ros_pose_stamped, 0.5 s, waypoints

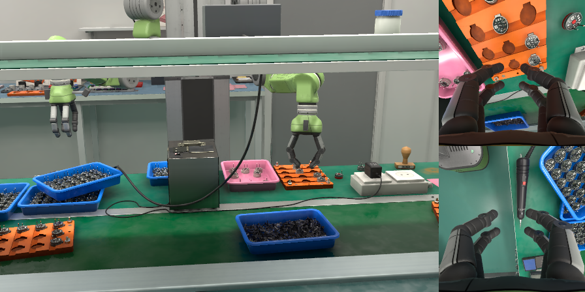R 434 -443 157, 0 1 -100, 100 -7 0, 47, tips 18 -31 146, 18 31 146, -18 31 146, -18 -31 146. L 602 300 69, 17 -5 -98, 31 95 1, 27, tips 18 22 147, 18 -22 147, -18 -21 146, -18 22 146. Base. Camera 1971 -67 525, -96 7 -27, 8 100 -1
right_pose: {position: {x: 0.4335, y: -0.4431, z: 0.1570}, orientation: {x: -0.732, y: -0.681, z: -0.003, w: 0.006}}
right_gripper: {position: 0.0465}
right_thumb: {thumb_x: 0.0183, thumb_y: -0.0311, thumb_z: 0.1464}
right_index: {index_x: 0.0184, index_y: 0.0314, index_z: 0.1463}
right_middle: {middle_x: -0.0184, middle_y: 0.0310, middle_z: 0.1462}
right_ring: {ring_x: -0.0184, ring_y: -0.0308, ring_z: 0.1463}
left_pose: {position: {x: 0.6017, y: 0.3001, z: 0.0692}, orientation: {x: 0.158, y: 0.983, z: -0.011, w: 0.088}}
left_gripper: {position: 0.0271}
left_thumb: {thumb_x: 0.0184, thumb_y: 0.0215, thumb_z: 0.1467}
left_index: {index_x: 0.0184, index_y: -0.0215, index_z: 0.1468}
left_middle: {middle_x: -0.0184, middle_y: -0.0214, middle_z: 0.1464}
left_ring: {ring_x: -0.0184, ring_y: 0.0215, ring_z: 0.1464}
base: {forward: 0.0000, left: 0.0000, turn_left: 0.000}

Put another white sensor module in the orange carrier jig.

right_pose: {position: {x: 0.4333, y: -0.4436, z: 0.1569}, orientation: {x: -0.731, y: -0.682, z: -0.003, w: 0.006}}
right_gripper: {position: 0.0469}
right_thumb: {thumb_x: 0.0183, thumb_y: -0.0317, thumb_z: 0.1465}
right_index: {index_x: 0.0184, index_y: 0.0319, index_z: 0.1462}
right_middle: {middle_x: -0.0184, middle_y: 0.0312, middle_z: 0.1461}
right_ring: {ring_x: -0.0184, ring_y: -0.0315, ring_z: 0.1465}
left_pose: {position: {x: 0.5397, y: 0.1707, z: 0.0673}, orientation: {x: 0.391, y: 0.916, z: -0.035, w: 0.082}}
left_thumb: {thumb_x: 0.0184, thumb_y: 0.0216, thumb_z: 0.1467}
left_index: {index_x: 0.0184, index_y: -0.0222, index_z: 0.1468}
left_middle: {middle_x: -0.0184, middle_y: -0.0209, middle_z: 0.1469}
left_ring: {ring_x: -0.0184, ring_y: 0.0210, ring_z: 0.1469}
